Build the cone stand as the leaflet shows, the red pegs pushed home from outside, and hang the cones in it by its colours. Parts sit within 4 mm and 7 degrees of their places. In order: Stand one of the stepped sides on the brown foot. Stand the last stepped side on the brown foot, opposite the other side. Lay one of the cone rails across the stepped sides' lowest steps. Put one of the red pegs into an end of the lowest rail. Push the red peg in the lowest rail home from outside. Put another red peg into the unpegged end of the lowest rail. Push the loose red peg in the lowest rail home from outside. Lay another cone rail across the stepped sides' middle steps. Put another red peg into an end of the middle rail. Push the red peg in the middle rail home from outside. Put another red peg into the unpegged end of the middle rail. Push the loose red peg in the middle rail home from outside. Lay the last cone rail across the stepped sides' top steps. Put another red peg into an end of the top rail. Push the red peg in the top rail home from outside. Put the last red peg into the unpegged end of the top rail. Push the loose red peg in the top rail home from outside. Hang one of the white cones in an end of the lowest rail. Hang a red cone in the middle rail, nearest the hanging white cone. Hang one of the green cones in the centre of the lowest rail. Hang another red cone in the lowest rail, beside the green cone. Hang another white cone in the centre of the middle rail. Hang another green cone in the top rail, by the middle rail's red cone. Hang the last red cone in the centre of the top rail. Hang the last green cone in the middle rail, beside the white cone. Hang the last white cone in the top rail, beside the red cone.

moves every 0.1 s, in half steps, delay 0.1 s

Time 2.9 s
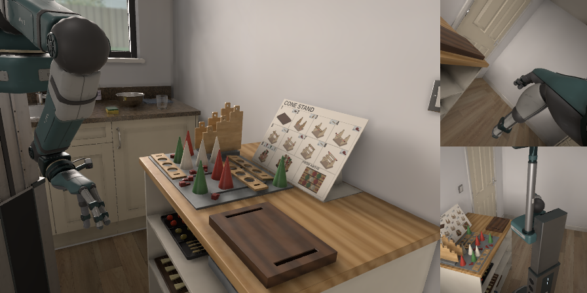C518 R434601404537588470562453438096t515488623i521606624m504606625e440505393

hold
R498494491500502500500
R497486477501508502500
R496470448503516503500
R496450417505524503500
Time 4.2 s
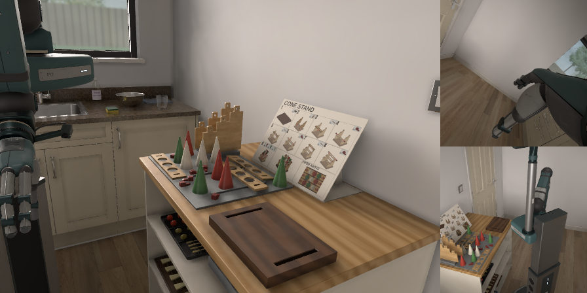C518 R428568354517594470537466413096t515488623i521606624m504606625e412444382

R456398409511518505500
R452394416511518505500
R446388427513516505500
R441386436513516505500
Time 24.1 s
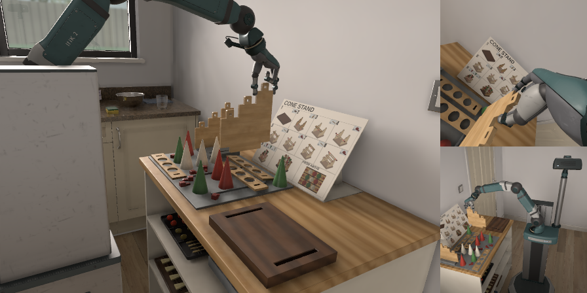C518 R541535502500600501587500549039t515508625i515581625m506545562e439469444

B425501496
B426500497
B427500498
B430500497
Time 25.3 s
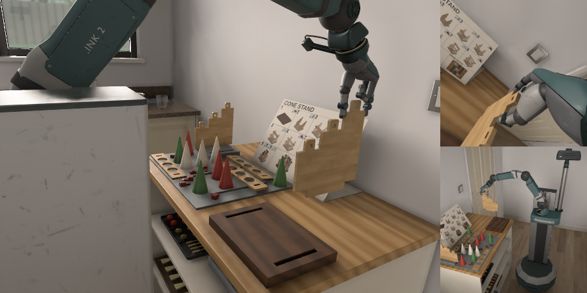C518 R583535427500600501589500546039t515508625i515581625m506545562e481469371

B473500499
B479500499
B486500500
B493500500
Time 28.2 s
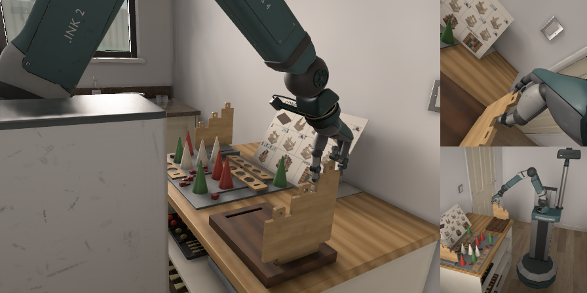C518 R563565406500600499587500549039t515508625i515581625m506545562e476462354

R500516500
R498520500
R500518498
R500510498
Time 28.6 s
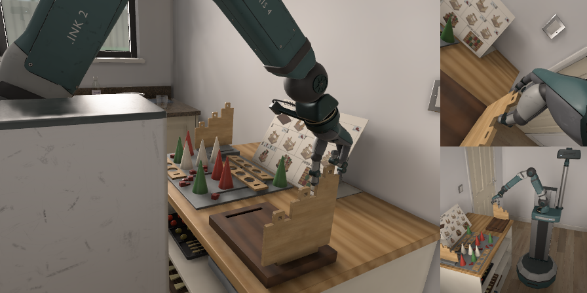C518 R563568406500600499587500549039t515508625i515581625m506545562e478463354

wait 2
R498500500t500525497i503476496
Rt500509500i501492500
R500500500t500499500i500501500
Rt500497500i499503500
Rt500495500i500504500
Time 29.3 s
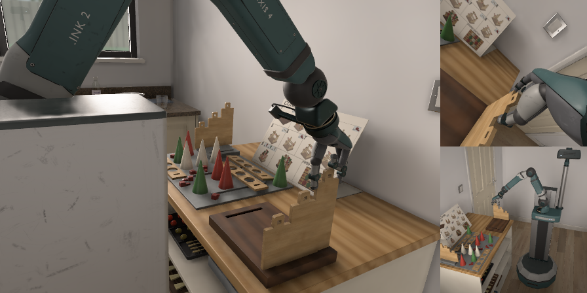C518 R563569406500600499587500549042t515507625i515583626m506545562e478463355

Rt500491500i500511500m500499505
Rt500495500i500509500m500499506
Rt500499500i500505500m500500507
Rm500500503
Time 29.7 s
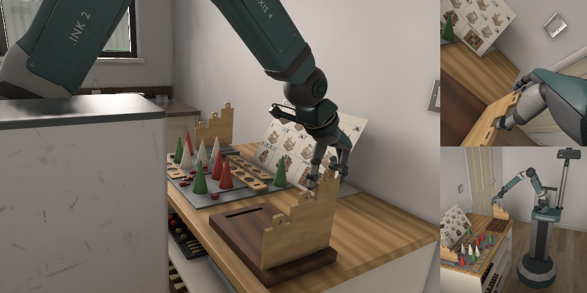C518 R563569406500600499587500549054t515499625i515593626m506544567e478463355

Ri500499500m500500505
hold
Rm500500504
hold
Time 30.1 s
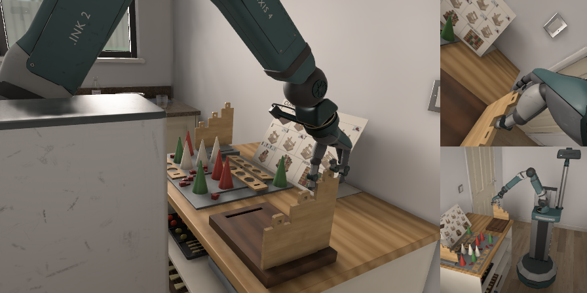C518 R563569406500600499587500549052t514501625i515592626m506544573e478463355

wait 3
R500496500
R500484500
R502468500
R507446504
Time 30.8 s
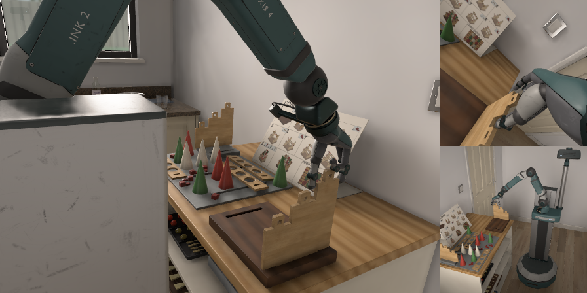C518 R563568406500600499587500549052t514501625i515592626m506544574e478463355

R518434509
R539444516500502500500
R559464527
R583486541502502500500
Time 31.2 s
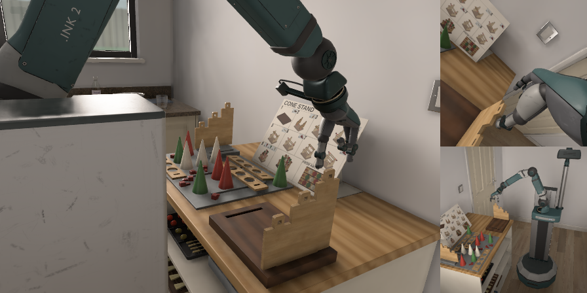C518 R568556407500600499587500549052t514501625i515592626m506544574e476462353

R600498553
R607504559
R607508561
R601510557
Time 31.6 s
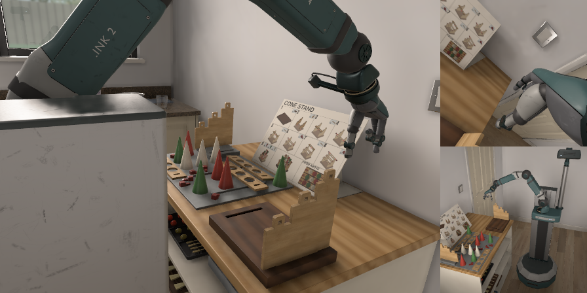C518 R587555418499600500588501548052t514501625i515592626m506544574e491472361

R593510551
R569508537
R543506525
R520502511
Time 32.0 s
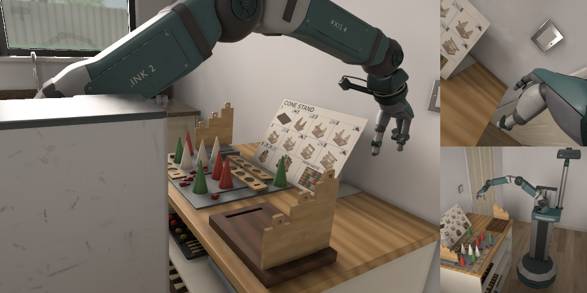C518 R606557428499600500588501548052t514501625i515592626m506544574e506490369

R505500503
hold
hold
hold
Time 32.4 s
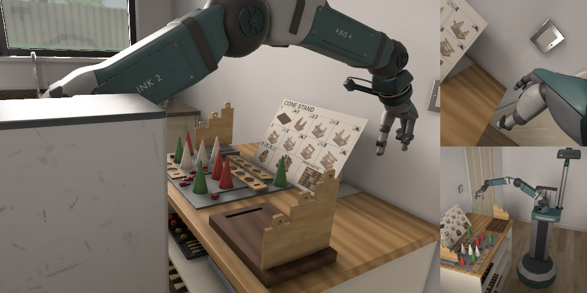C518 R608557430500600500588500548052t514501625i515592626m506544574e508494371

hold
B502500500
B509500500
B519500501
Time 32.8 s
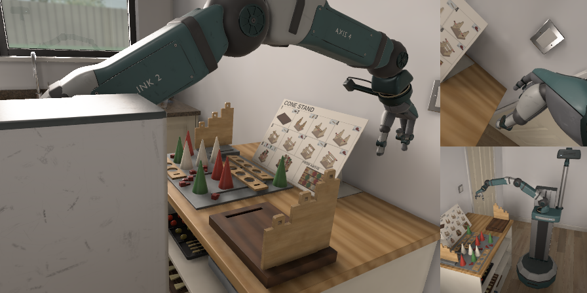C518 R608557430500600500588500548052t514501625i515592626m506544574e507493371

B530500501
B539500502
B548500503
B555500503
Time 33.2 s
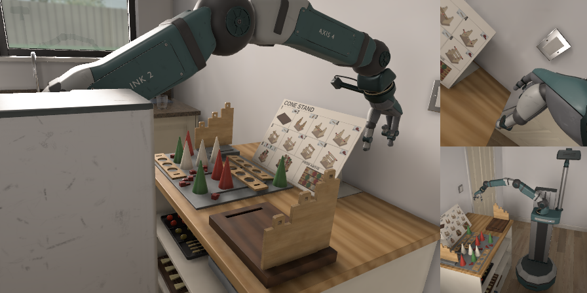C518 R603557440500600500588500548052t514501625i515592626m506544574e502493381

B561500503
B565500504
B568500504
B570500504
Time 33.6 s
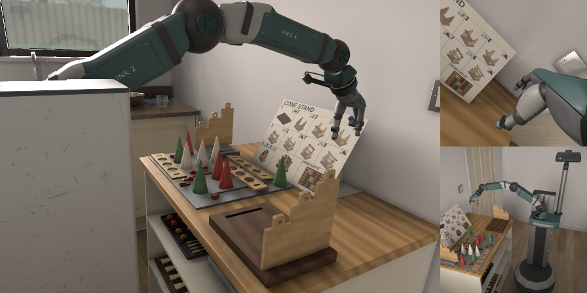C518 R590557464500600500587500549052t514501625i515592626m506544574e490493403

B570500504
B569501504
B566500503
B561500502
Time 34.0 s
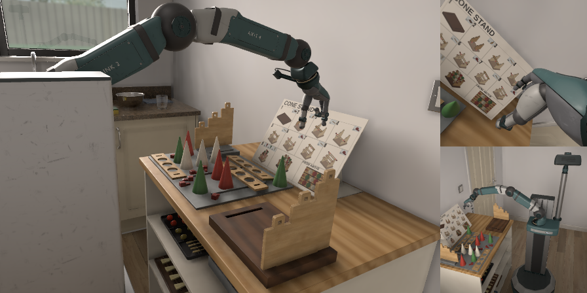C518 R574557492500600500587500550052t514501625i515592626m506544574e474493430

B554500502
B546500503
B538500502
B529500502
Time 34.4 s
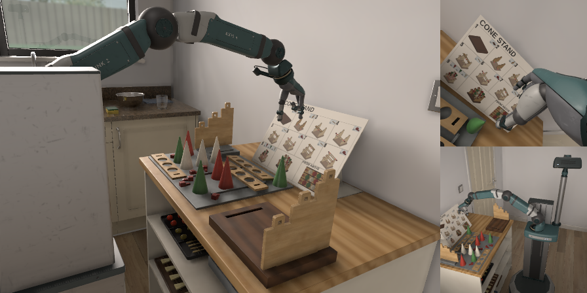C518 R562557513500600500586500550052t514501625i515592626m506544574e463493451

B520500501
B510500500
B506500500
B511500499
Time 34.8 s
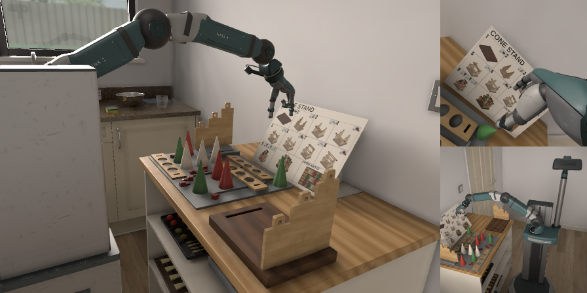C518 R556557522500600500586500551052t514501625i515592626m506544574e458493459

B522500498
B533500498
B543500499
B550500499
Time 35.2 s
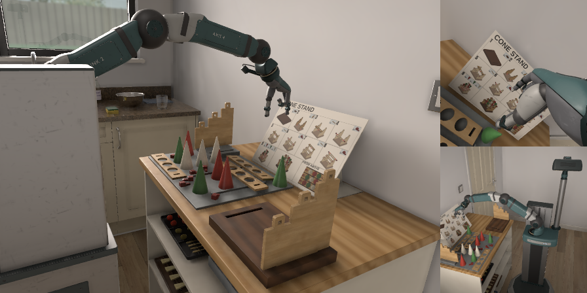C518 R553557528500600500586500550052t514501625i515592626m506544574e454493466

B557500498
B563500498
B567500498
B569500498
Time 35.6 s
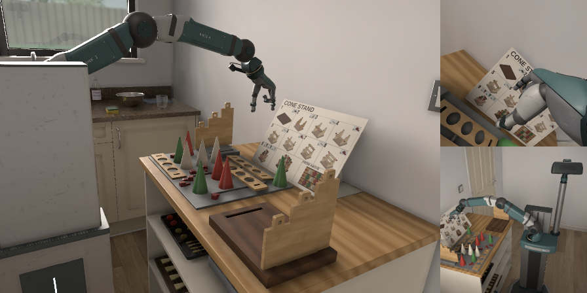C518 R542557548500600500587500550052t514501625i515592626m506544574e442493486

B570500497
B570500497
B567500498
B563500498
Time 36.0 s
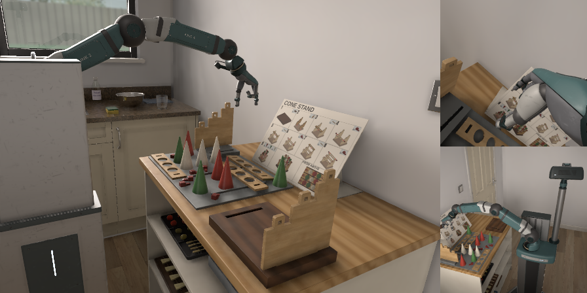C518 R528557572500600500587500549052t514501625i515592626m506544574e428493511

B557500498
B551500498
B543500499
B533500499
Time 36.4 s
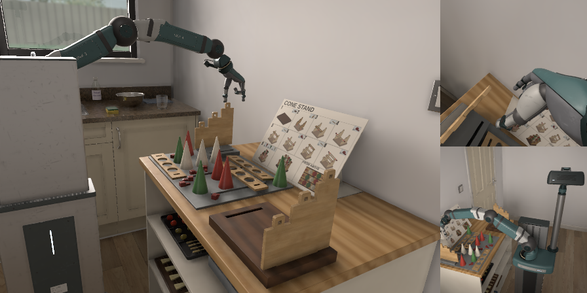C518 R516557593500600500587500549052t514501625i515592626m506544574e416493532

B523500499
B513500499
hold
hold
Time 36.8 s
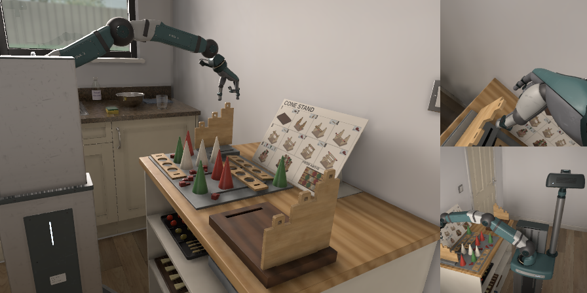C518 R511557602500600500587500549052t514501625i515592626m506544574e411493542

hold
hold
hold
R498516501
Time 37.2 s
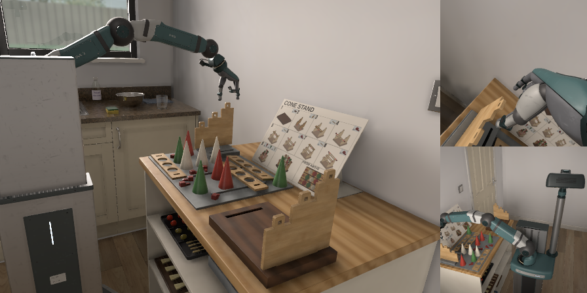C518 R511557602500600500587500549052t514501625i515592626m506544574e411493542

R496532501
R493542502
R495544503
R498540501
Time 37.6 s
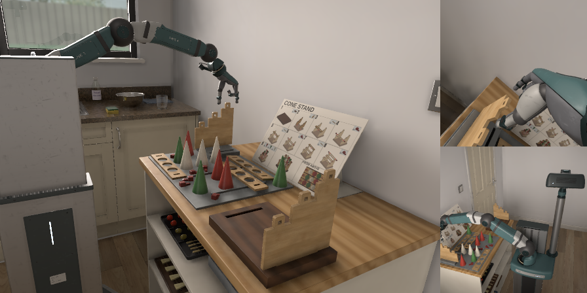C518 R510562602500600500587500549052t514501625i515592626m506544574e411494542

R500532500
R500518500
hold
hold
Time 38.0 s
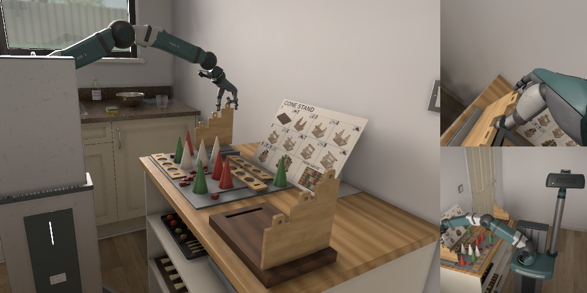C518 R510569603500600500587500549052t514501625i515592626m506544574e412496543

R500500498t500503500i500497500
hold
R500500500i500497500
Rt500503500i500497500
Ri500497500
Rt500503500i500497500
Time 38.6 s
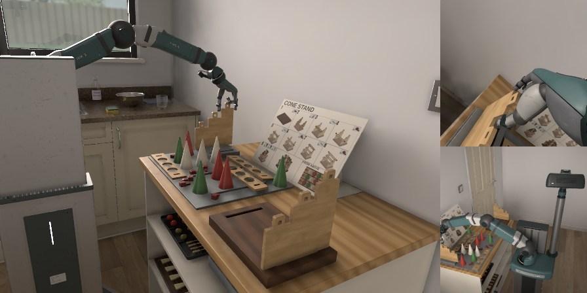C518 R510569603500600500587500549045t515505625i515587626m506544574e412496543

Ri500497500
Rt500502500i500497500
Rt500503500i500497500
Ri500496500
Rt500498500
Rt501509500i501491499m500500499
Rt502522498i502479497m500500497
Rt502533495i503471494
R500498500m500500497
R500488500t502534494i503468493m500500497
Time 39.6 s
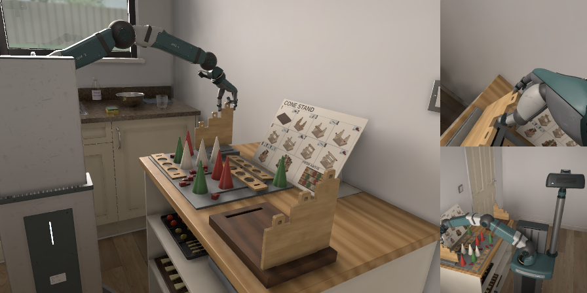C518 R510569603500600500587500549039t515508625i515581625m506544572e412496543

R500476500m500500497
R498466500m500500497
R498458500
R500440500m500500497
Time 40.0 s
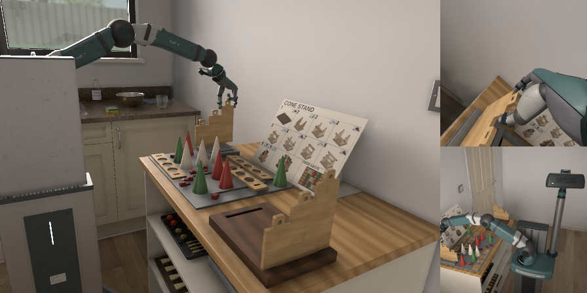C518 R510566603500600500587500549039t515509625i515581625m506544568e411494542

R500426500
R497424497m500500497
R488430491
R462438477
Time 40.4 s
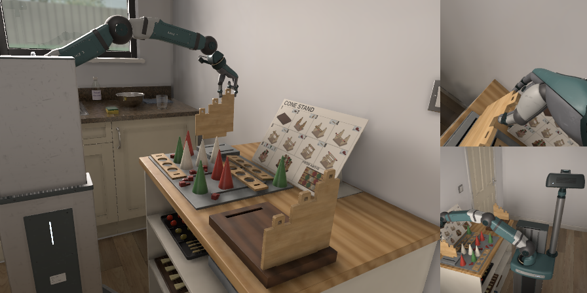C518 R510552603500600501587499549039t515509625i515581625m506544565e410491541

R437442462m500501498
R419448452
R415456451
R435470462
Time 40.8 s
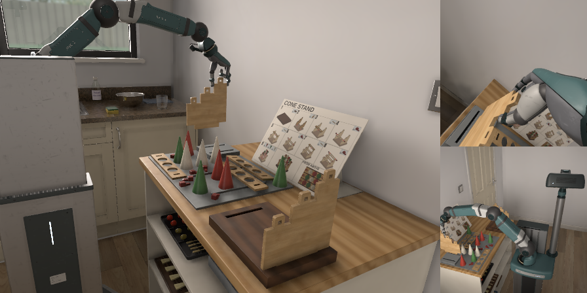C518 R499540596501600501587499549039t515509625i515581625m506545563e398476535

R459482476
R482492489
hold
hold
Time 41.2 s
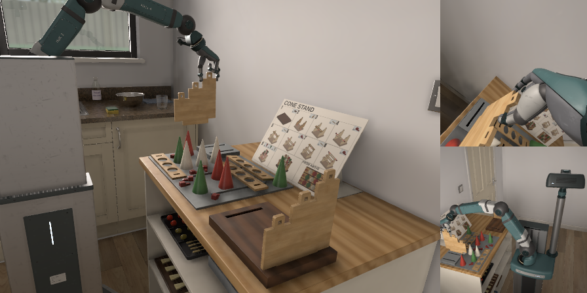C518 R489535590501600501587499549039t515509625i515581625m506545562e389468530

hold
R500498500500500502500
B496500500
B489500500
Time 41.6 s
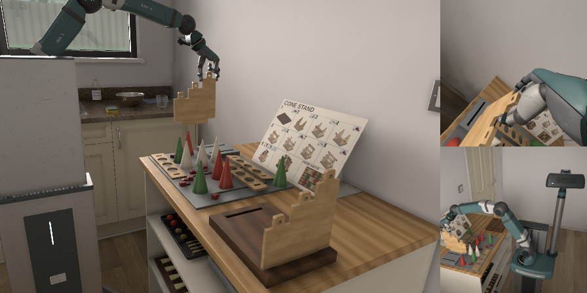C518 R489535590500600500587500549039t515509625i515581625m506545562e389468530

B481500499
B473500499
B465500499
B458500500
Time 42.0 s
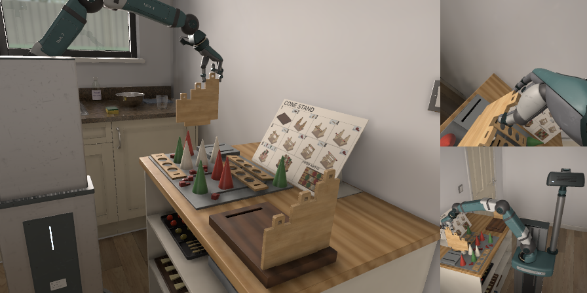C518 R494535582500600500588500548039t515509625i515581625m506545562e393468523

B451500499
B445500499
B440500499
B436500499
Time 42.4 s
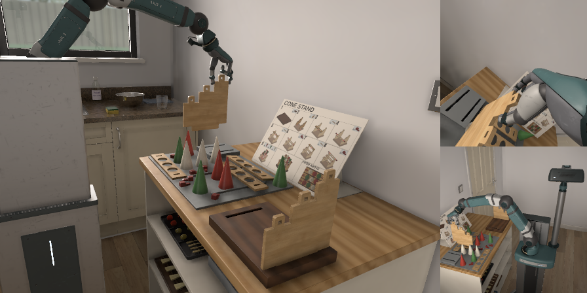C518 R504535563500600500588500548039t515509625i515581625m506545562e403468506

B433500499
B430500499
B428500499
B427500498
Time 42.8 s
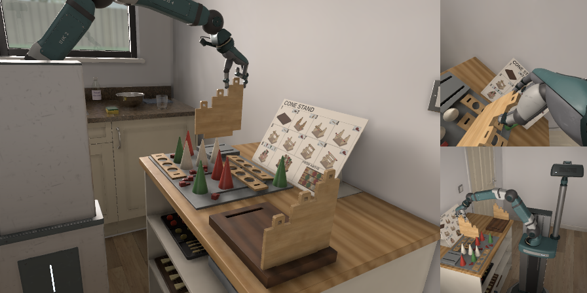C518 R518535537500600500588500548039t515509625i515581625m506545562e416468481

B427500498
B427500498
B429500499
B432500499
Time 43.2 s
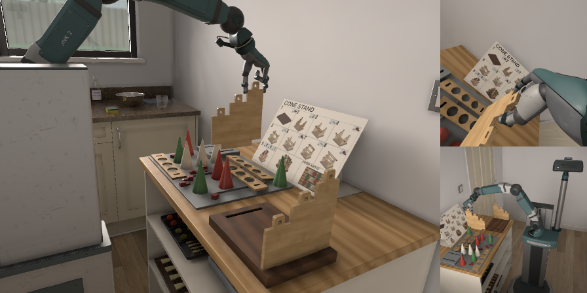C518 R533535509500600500588500548039t515509625i515581625m506545562e431468454

B436500499
B440500499
B445500499
B451500499
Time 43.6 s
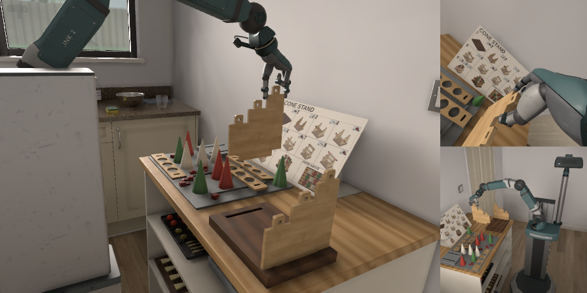C518 R546535485500600500588500547039t515509625i515581625m506545562e444468429

B457500499
B464500499
B471500499
B480500500
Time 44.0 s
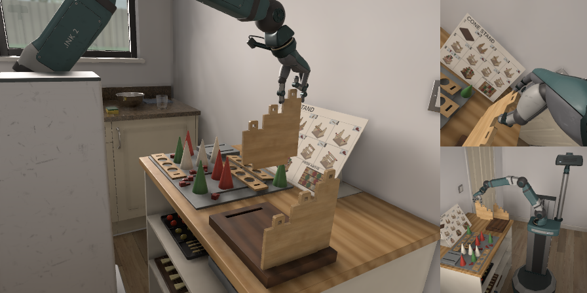C518 R555535469500600500588500547039t515509625i515581625m506545562e453468413

B488500500
hold
hold
R498500500 B500500500
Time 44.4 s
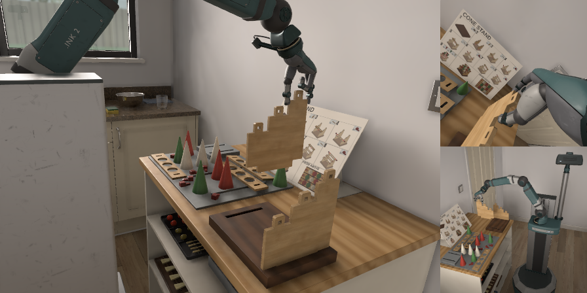C518 R557535465500600500588500547039t515509625i515581625m506545562e456468407

R489510493
R477522484
R461540476
R447552471
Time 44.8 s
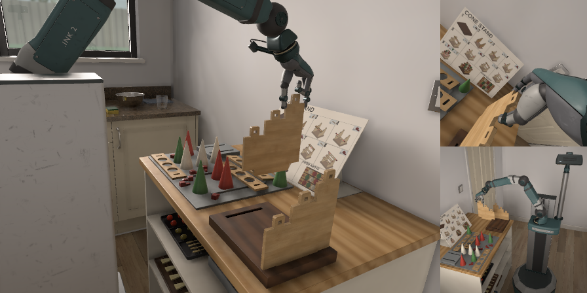C518 R554539464500600500588500547039t515509625i515581625m506545562e454467406

R443560465498498501500
R443560465
R448558469
R457554475
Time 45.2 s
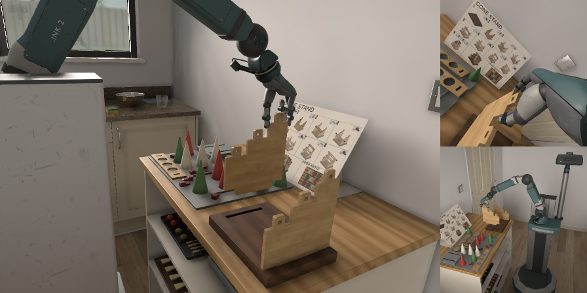C518 R543550457500600499588500548039t515509625i515581625m506545562e448463403

R473550483
R488544491
R497532497
R500520500t501533494
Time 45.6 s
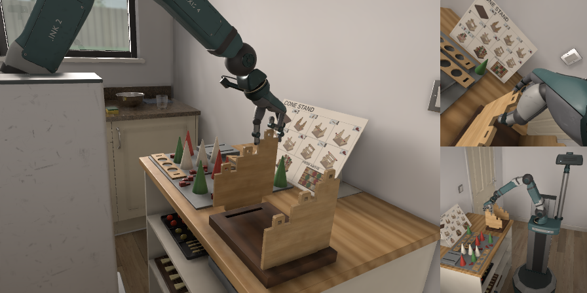C518 R537562453500600499588501548039t515509625i515581625m506545562e447462402

R500512500
R500510500
hold
hold
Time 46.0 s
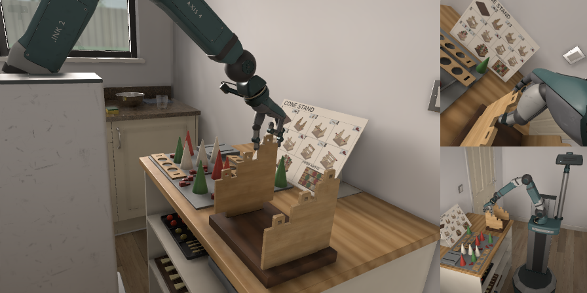C518 R537565454500600499588501548039t514509625i515581625m506545562e448463403

R500498500500500500500
hold
R500500500
R500508498
R500516498
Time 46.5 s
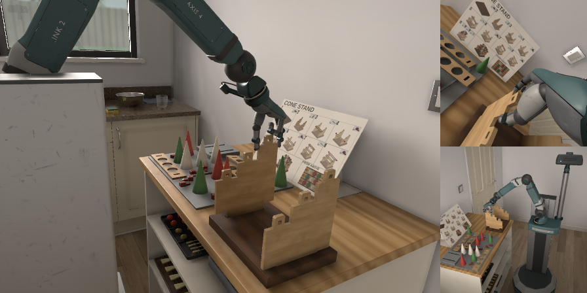C518 R537565454500600499588500548039t514509625i515581625m506545562e448463403

R500520498
R500518498
R499510498
R498504500
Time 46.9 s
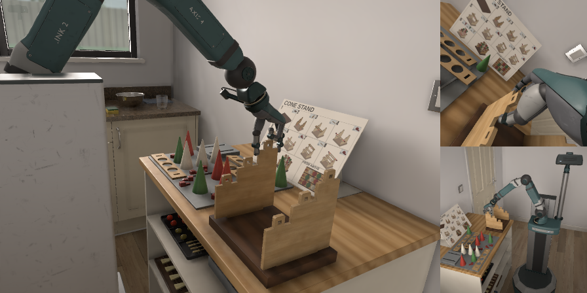C518 R537569453500600499588501547039t514509625i515581625m506545562e450464404

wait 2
R500500500500500500500t502525497i503475496
Rt501509500i501491500
Rt500499500i500501500
Rt500497500i500503500
Rt500495500i500505500
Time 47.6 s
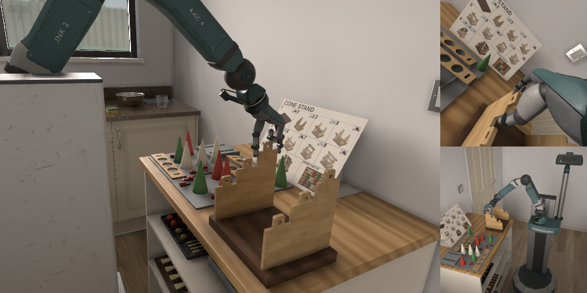C518 R537569453500600499588500547041t514508625i515583626m506545562e450464404

Rt501492500i500510500m500499505
Rt501495500i500508500m500499506
Rt501498500i500504500m500499509
R500496500m500500506
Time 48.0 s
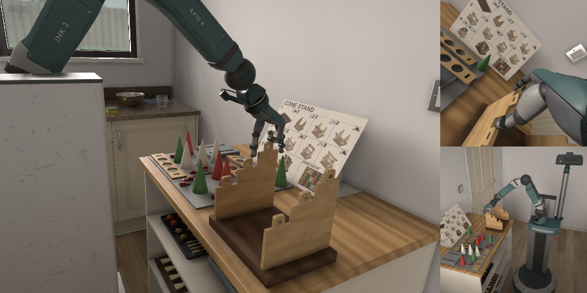C518 R537569453500600499588500547053t515500625i515593626m506544568e450464404

R500478500t500501500m500500505
R500458500
R500446500
R498450500
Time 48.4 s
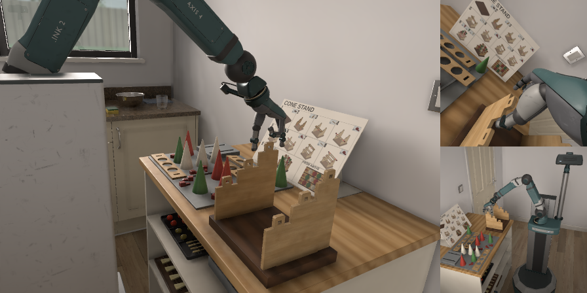C518 R537564453500600499588500547052t515501625i515593626m506543574e448463403

R500468500
hold
hold
R500500500
